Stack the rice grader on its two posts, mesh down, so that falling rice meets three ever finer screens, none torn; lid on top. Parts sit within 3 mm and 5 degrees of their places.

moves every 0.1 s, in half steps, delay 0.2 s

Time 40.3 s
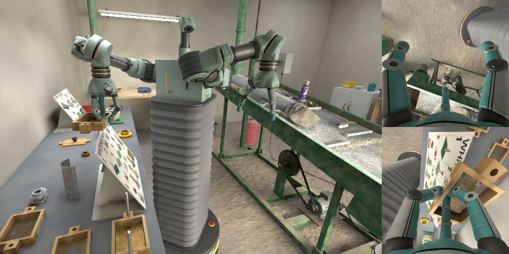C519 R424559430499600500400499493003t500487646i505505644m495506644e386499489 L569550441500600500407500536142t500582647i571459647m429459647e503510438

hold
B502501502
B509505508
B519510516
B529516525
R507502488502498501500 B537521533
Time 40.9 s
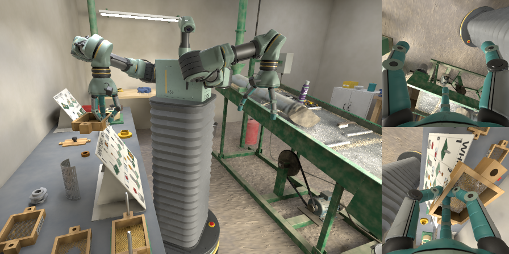C519 R425559428499600499400499492003t500487646i505505644m495506644e386499487 L570549441500600500406500534142t500582647i571459647m429459647e504510436

B543525538
B546527541
R504494505 B546528541
B544527540
B540524536
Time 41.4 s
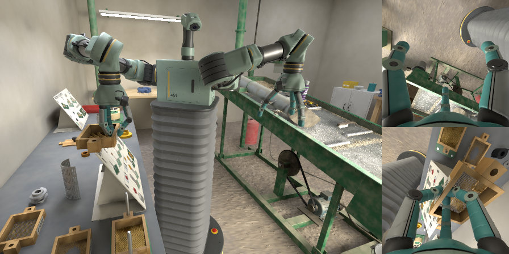C519 R446560395499600500402499479003t500487646i505505644m495506644e399499454 L588550426500600501403500523142t500582647i571459647m429459647e520511417

B534519531
B526515523
B516509514
hold
hold
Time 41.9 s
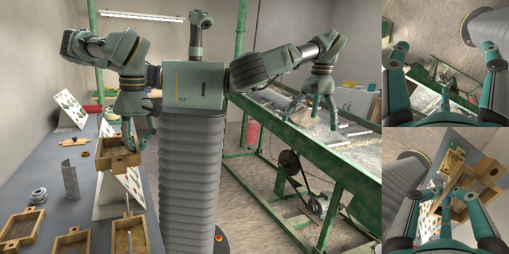C519 R467559372499600500405499469003t500487646i505505644m495506644e413499423 L605550418500600500401500512142t500582647i571459647m429459647e540510400

hold
hold
hold
hold
hold
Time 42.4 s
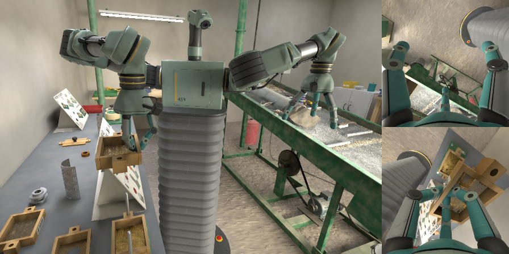C519 R466558373499600499405499468003t500487646i505505644m495506644e415499420 L604549419500600500401500512142t500582647i571459647m429459647e541510399

hold
hold
hold
hold
hold
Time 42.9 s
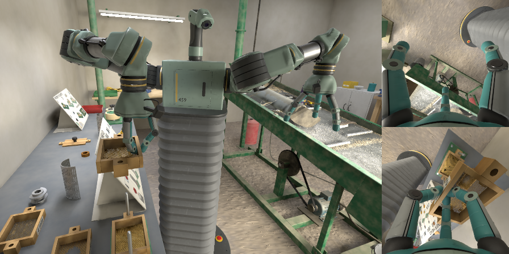C519 R467559371499600500405499468003t500487646i505505644m495506644e415499420 L605550418500600500401500512142t500582647i571459647m429459647e541510398

R502516501
R503538500
R504568501
R504586501
R504602501
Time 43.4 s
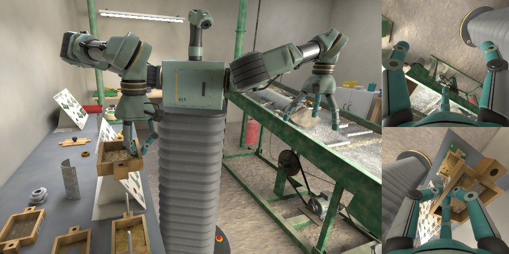C519 R467563371499600500405499468003t500487646i505505644m495506644e415500420 L605550418500600500401500512142t500582647i571459647m429459647e541510399

R504606498
R506608499
R506604499
R504592501
R503574500
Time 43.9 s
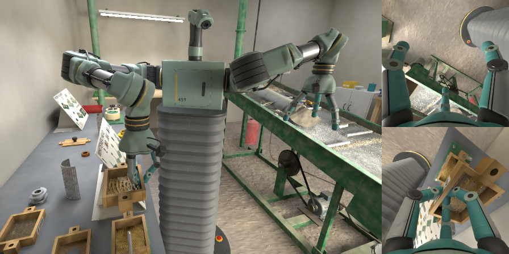C519 R468585371499600500405499468003t500487646i505505644m495506644e415513416 L605550418500600500401500512142t500582647i571459647m429459647e541510399

R502548501
R500528503
hold
hold
hold
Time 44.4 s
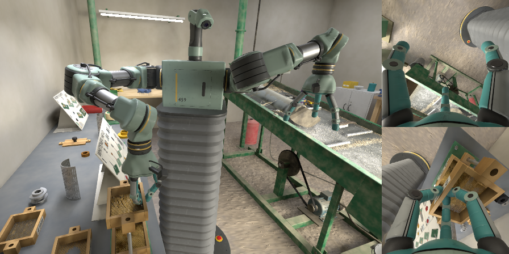C519 R469598370499600500405499468003t500487646i505505644m495506644e416523415 L605550418500600500401500512142t500582647i571459647m429459647e541510399

hold
R500502503
R500508503497500500500
R500512503
R498514503
R498516503
R498516503
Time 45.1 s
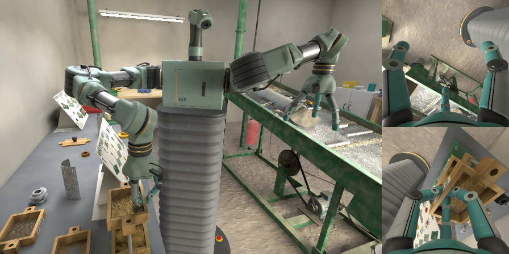C519 R469600370499600499405499468003t500487646i505505644m495506644e416524415 L605550418500600500401500512142t500582647i571459647m429459647e541510399

R499512502
hold
hold
hold
R499514504
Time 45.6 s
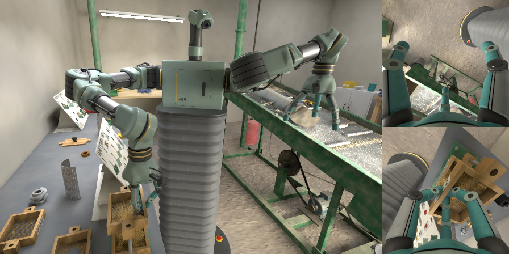C519 R469603370499600498405499468003t500487646i505505644m495506644e416526415 L605550418500600500401500512142t500582647i571459647m429459647e541510399

R499532504
R499546504
R500542503500500500500
R500528503
hold
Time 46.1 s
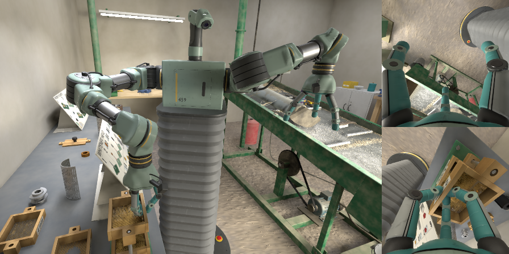C519 R469609370499600499405499468003t500487646i505505644m495506644e417529415 L605550418500600500401500512142t500582647i571459647m429459647e541510399

hold
hold
R499512504
R498528503
R498542503
R499542502
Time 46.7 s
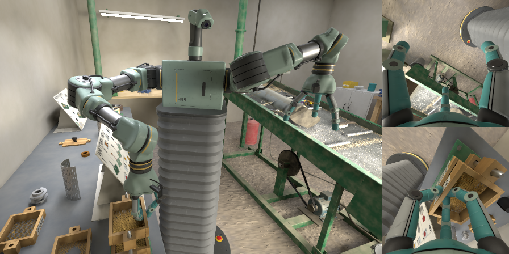C519 R469612370499600499405499468003t500487646i505505644m495506644e417532414 L605550418500600500401500512142t500582647i571459647m429459647e541510399

R500536503
R500526503
hold
hold
hold
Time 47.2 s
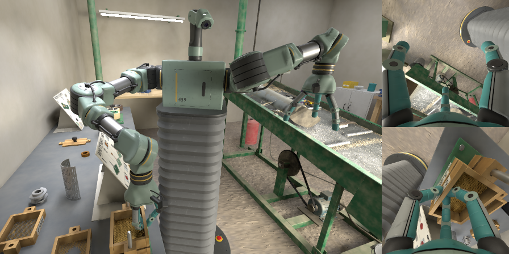C519 R469620370499600499405499468003t500487646i505505644m495506644e419537414 L605550418500600500401500512142t500582647i571459647m429459647e541510399

R499500502t500519490i480486484m519487485
Rt500507497i493495496m507495496
Rt500499500i501500500m499500500
R499498504t500498500i502501500m498501500
Rt500497500i503501500m498501500
Rt500497499i503502499m497502499
Rt500490500i512505501m489505501
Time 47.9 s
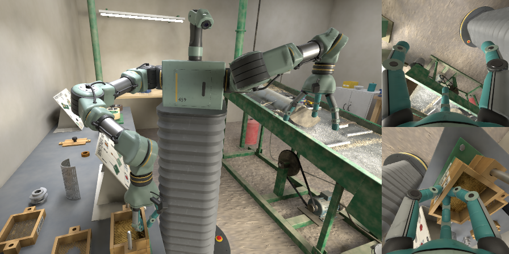C519 R469621370499600499405499468007t500484646i507507645m493507644e419538414 L605550418500600500401500512142t500582647i571459647m429459647e541510399

R499496502i513505501m488505502
Rt500495501i511504502m489504503
hold
R500482503
R500460503
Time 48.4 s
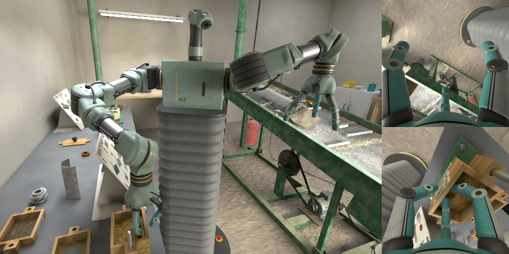C519 R469621370499600499405499468030t500474646i519511646m482512646e419538414 L605550418500600500401500512142t500582647i571459647m429459647e541510399

R500426503m499500500
R498398503
R481384505i501500500
R454386511e458436519
R420412517503498500500
